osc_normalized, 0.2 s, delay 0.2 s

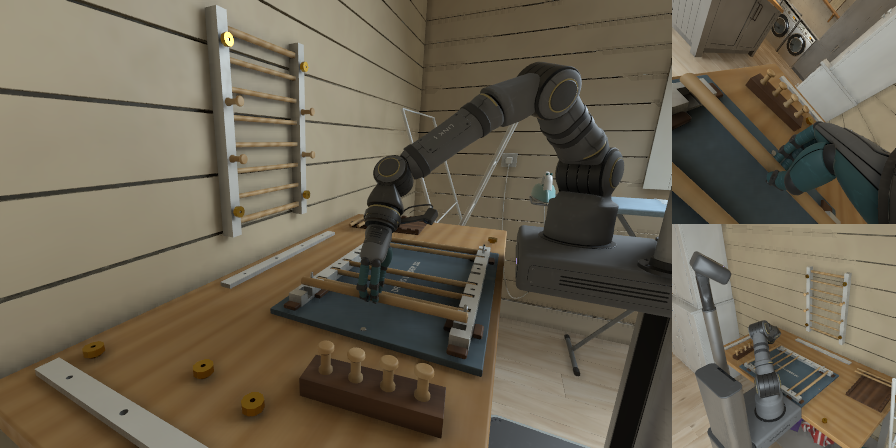R 393 434 57, 1 0 -100, 0 100 0, 11, tips 13 27 105, 18 50 105, 3 51 105. Base. Camera 211 922 309, 45 -86 -24, -88 -47 0

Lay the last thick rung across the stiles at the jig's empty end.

[0.001, 0.000, -0.029, 0.004, 0.016, 0.003, 1.00, 0.000, 0.000, 0.000, 0.000, 0.000, 0.000, 0.000, 0.000, 0.000, 0.000, 0.000, 0.000]
